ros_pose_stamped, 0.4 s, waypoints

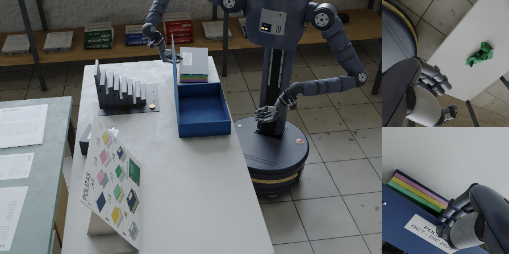R 260 -432 869, -36 87 -33, 7 -33 -94, 0, tips 15 38 123, 21 53 125, 4 52 126, -12 52 121, -27 49 109. L 389 42 737, 33 -92 -21, 7 -20 98, 24, tips 15 -28 124, 21 -66 125, 4 -66 125, -12 -67 122, -28 -69 109. Base. Camera 2092 494 2046, -71 -34 -62, -42 91 -2
right_pose: {position: {x: 0.2599, y: -0.4323, z: 0.8689}, orientation: {x: -0.804, y: -0.132, z: 0.130, w: 0.565}}
right_gripper: {position: 0.0000}
right_thumb: {thumb_x: 0.0147, thumb_y: 0.0385, thumb_z: 0.1234}
right_index: {index_x: 0.0212, index_y: 0.0525, index_z: 0.1255}
right_middle: {middle_x: 0.0041, middle_y: 0.0520, middle_z: 0.1255}
right_ring: {ring_x: -0.0124, ring_y: 0.0522, ring_z: 0.1210}
right_little: {little_x: -0.0273, little_y: 0.0488, little_z: 0.1092}
left_pose: {position: {x: 0.3889, y: 0.0416, z: 0.7368}, orientation: {x: 0.767, y: 0.132, z: 0.108, w: 0.619}}
left_gripper: {position: 0.0238}
left_thumb: {thumb_x: 0.0153, thumb_y: -0.0276, thumb_z: 0.1239}
left_index: {index_x: 0.0208, index_y: -0.0664, index_z: 0.1251}
left_middle: {middle_x: 0.0039, middle_y: -0.0664, middle_z: 0.1253}
left_ring: {ring_x: -0.0123, ring_y: -0.0666, ring_z: 0.1219}
left_little: {little_x: -0.0279, little_y: -0.0692, little_z: 0.1087}
base: {forward: 0.0000, left: 0.0000, turn_left: 0.000}

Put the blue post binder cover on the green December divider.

right_pose: {position: {x: 0.2598, y: -0.4331, z: 0.8650}, orientation: {x: -0.856, y: -0.176, z: 0.102, w: 0.475}}
right_thumb: {thumb_x: 0.0146, thumb_y: 0.0461, thumb_z: 0.1209}
right_index: {index_x: 0.0208, index_y: 0.0479, index_z: 0.1237}
right_middle: {middle_x: 0.0041, middle_y: 0.0502, middle_z: 0.1242}
right_ring: {ring_x: -0.0123, ring_y: 0.0505, ring_z: 0.1200}
right_little: {little_x: -0.0278, little_y: 0.0496, little_z: 0.1095}
left_pose: {position: {x: 0.3891, y: 0.0418, z: 0.7369}, orientation: {x: 0.766, y: 0.128, z: 0.107, w: 0.621}}
left_gripper: {position: 0.0240}
left_thumb: {thumb_x: 0.0154, thumb_y: -0.0274, thumb_z: 0.1240}
left_index: {index_x: 0.0207, index_y: -0.0665, index_z: 0.1251}
left_ring: {ring_x: -0.0122, ring_y: -0.0666, ring_z: 0.1218}
left_little: {little_x: -0.0280, little_y: -0.0692, little_z: 0.1087}
base: {forward: 0.0001, left: 0.0001, turn_left: 0.000}
